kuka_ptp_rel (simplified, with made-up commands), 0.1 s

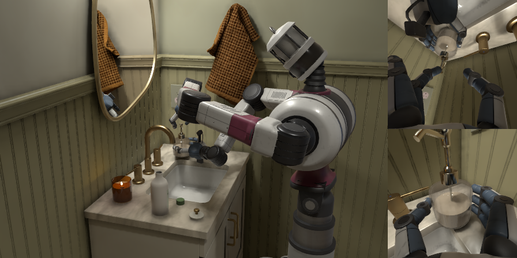R joints 95 21 43 94 4 90 46, 707 -224 211, 93 -35 -8, -35 -94 0, 74, tips 0 -48 145, 23 43 146, 0 44 146, -23 44 146. L joints 105 -3 83 61 -94 -57 -48, 681 -161 341, 45 -36 -82, 49 87 -11, 43, tips 0 32 145, 23 -98 133, 0 -30 147, -23 -98 133. Torso joints 218. Camera -231 1289 851, 48 -82 -30, -86 -50 0

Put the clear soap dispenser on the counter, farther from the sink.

R: PTP_REL {A1 -0.04, A2 -0.09, A3 0.26, A4 -2.99, A5 0.83, A6 -2.45, A7 -0.69}
R: GRIP(59.7)
L: PTP_REL {A1 0.83, A2 1.70, A3 -0.38, A4 4.63, A5 0.54, A6 -2.87, A7 8.76}
L: GRIP(42.9)
